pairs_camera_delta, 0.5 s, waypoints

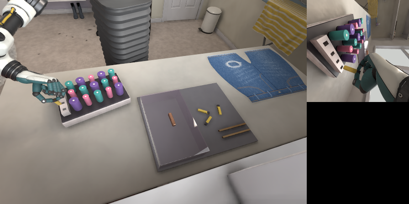R -380 1 553, 27 92 27, 87 -36 34, 2, tips 18 34 106, 18 57 108, 6 45 63, -10 43 56, -22 42 51. Base. Camera 621, 8 -57 -82

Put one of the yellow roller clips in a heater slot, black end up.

position x=+10 y=+20 z=+11 rotation rx=+0.4 ry=-0.5 rz=+0.3 grip=-2 thumb thumb_x=+0 thumb_y=+4 thumb_z=-1 index index_x=+1 index_y=-6 index_z=-4 middle middle_x=+0 middle_y=+0 middle_z=+1 ring ring_x=+0 ring_y=+0 ring_z=+0 little little_x=+1 little_y=+0 little_z=+0 | base forward=+0 left=+0 turn_left=-0.1
